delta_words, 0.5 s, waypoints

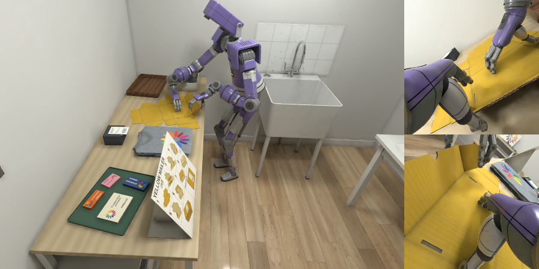R -174 997 1699, -2 100 0, 31 1 -95, 96, tips 15 -36 106, 22 130 107, 3 131 107, -13 131 104. L -23 937 1593, -26 96 -9, 91 27 32, 83, tips 15 2 124, 21 -94 127, 4 -97 125, -13 -96 121. Base. Camera 1796, 2 60 80, 100 -3 0

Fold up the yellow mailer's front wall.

R left 2 down 15 away 9 tipaway 5 cw 1t500500500i499500500m496474511r500500500 L up 4 near 18 tipaway 1 ccw 3 tipright 2 close 19t500481501i500505499m500510500r500507500 B500500500
